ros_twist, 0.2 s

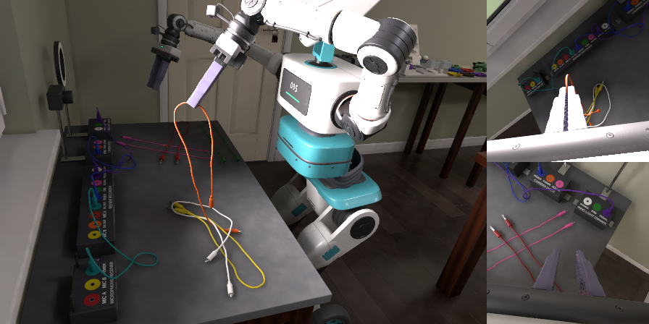R 536 -440 922, 38 18 -91, 42 -91 0, 30. L 497 173 1074, 54 2 -84, -40 -87 -28, 3. Base. Camera 668 994 1370, -31 -82 -47, -95 31 9

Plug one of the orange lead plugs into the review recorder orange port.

right_twist: {linear: {x: 0.000, y: 0.000, z: 0.000}, angular: {x: 0.00, y: 0.00, z: 0.00}}
right_gripper: {position: 0.030}
left_twist: {linear: {x: -0.009, y: 0.006, z: 0.105}, angular: {x: 0.00, y: -0.05, z: 0.01}}
left_gripper: {position: 0.000}
cmd_vel: {linear: {x: 0.000, y: 0.000}, angular: {z: 0.00}}
